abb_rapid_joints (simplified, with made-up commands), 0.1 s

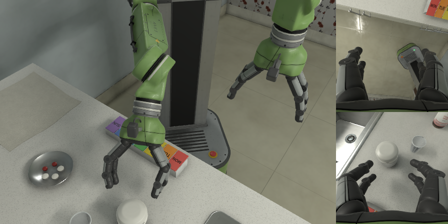R joints 1 9 49 28 146 53 -75, 734 -269 60, 65 -25 -72, -36 -93 0, 81, tips 18 -49 147, 18 48 147, -18 48 147, -18 -48 147. L joints -16 36 49 16 137 125 -154, 636 34 177, 0 -1 -100, -59 -81 1, 126, tips 18 74 147, 18 -74 147, -18 -74 147, -18 74 147. Torso joints 848. Camera 1104 -253 633, -71 10 -70, 14 99 0
T_ROB_R: MoveAbsJ [0.9,8.6,49.4,28.0,146.1,53.0,-74.7], v10, fine, tool0;
T_ROB_R: g_MoveTo 81.5;
T_ROB_R: Set_thumb [18.4,-49.2,146.5];
T_ROB_R: Set_index [18.4,48.3,146.5];
T_ROB_R: Set_middle [-18.4,48.3,146.5];
T_ROB_R: Set_ring [-18.4,-48.3,146.5];
T_ROB_L: MoveAbsJ [-16.2,35.6,49.3,16.0,136.7,125.1,-153.6], v10, fine, tool0;
T_ROB_L: g_MoveTo 126.1;
T_ROB_L: Set_thumb [18.4,74.0,146.6];
T_ROB_L: Set_index [18.4,-74.1,146.5];
T_ROB_L: Set_middle [-18.4,-74.1,146.5];
T_ROB_L: Set_ring [-18.4,74.1,146.5];
Set_torso [847.5];

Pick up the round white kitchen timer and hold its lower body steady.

T_ROB_R: MoveAbsJ [1.4,20.6,40.1,22.2,146.6,49.5,-72.9], v500, fine, tool0;
T_ROB_R: g_MoveTo 82.3;
T_ROB_R: Set_thumb [18.4,-49.3,146.7];
T_ROB_R: Set_index [18.4,48.7,146.5];
T_ROB_R: Set_middle [-18.4,48.7,146.5];
T_ROB_R: Set_ring [-18.4,-48.7,146.5];
T_ROB_L: MoveAbsJ [-16.2,35.8,49.0,16.0,136.8,125.0,-153.5], v20, fine, tool0;
